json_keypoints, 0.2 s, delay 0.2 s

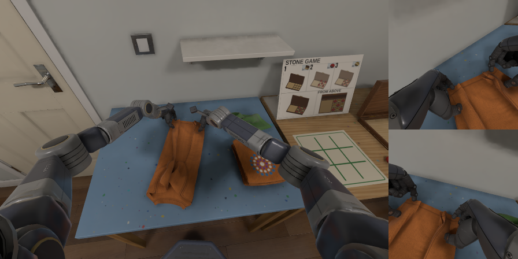R 676 -9 819, 4 34 -94, 99 -12 0, 25, tips 15 19 124, 15 74 125, 7 43 75, -10 40 66, -21 39 59. L 691 129 821, -5 -34 -94, -99 12 1, 25, tips 15 -19 124, 15 -74 125, 7 -44 74, -10 -40 66, -22 -39 60. Base. Camera 112 3 1459, 64 2 -77, 4 -100 0
{"right": {"points": [670.9, -49.7, 931.9, 653.7, -6.6, 819.0, 698.0, -11.8, 819.0], "thumb": [15.0, 19.1, 124.4], "index": [15.1, 74.0, 125.2], "middle": [6.6, 43.3, 74.5], "ring": [-9.7, 40.2, 65.8], "little": [-21.2, 39.3, 59.3]}, "left": {"points": [696.4, 169.8, 933.8, 668.5, 131.9, 821.2, 713.2, 126.5, 820.9], "thumb": [15.3, -18.9, 124.0], "index": [14.6, -74.2, 125.4], "middle": [6.5, -43.7, 74.0], "ring": [-9.9, -40.3, 65.9], "little": [-21.6, -38.8, 59.7]}, "base": [0.0, 0.0, 0.000]}

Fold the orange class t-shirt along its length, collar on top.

{"right": {"points": [671.1, -47.6, 925.5, 653.9, -4.5, 812.6, 698.1, -9.7, 812.7], "thumb": [15.1, 18.9, 124.4], "index": [15.1, 73.6, 125.2], "middle": [6.5, 43.2, 74.6], "ring": [-9.8, 40.1, 65.8], "little": [-21.7, 39.4, 58.7]}, "left": {"points": [696.9, 169.2, 931.7, 669.0, 131.3, 819.1, 713.6, 125.9, 818.8], "thumb": [15.3, -19.4, 124.0], "index": [15.6, -75.1, 125.4], "middle": [6.5, -43.8, 73.4], "ring": [-9.9, -40.4, 66.1], "little": [-21.1, -38.8, 59.1]}, "base": [0.0, 0.0, -0.001]}
